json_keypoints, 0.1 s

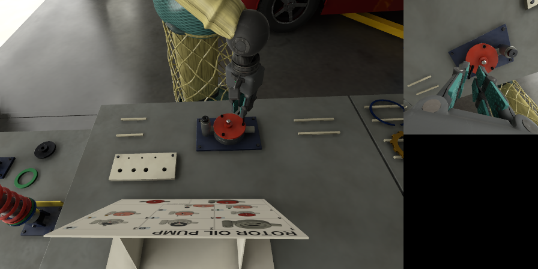R 729 -208 160, -4 8 -100, -92 -40 0, 18. Base. Camera 1091 -475 632, -55 20 -81, 42 91 -6
{"arm": {"points": [733.6, -217.4, 279.1, 746.5, -200.4, 159.5, 711.4, -215.7, 159.6]}, "base": [0.0, 0.0, 0.000]}

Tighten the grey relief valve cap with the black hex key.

{"arm": {"points": [733.4, -216.5, 267.8, 746.4, -199.2, 148.3, 711.3, -214.5, 148.4]}}
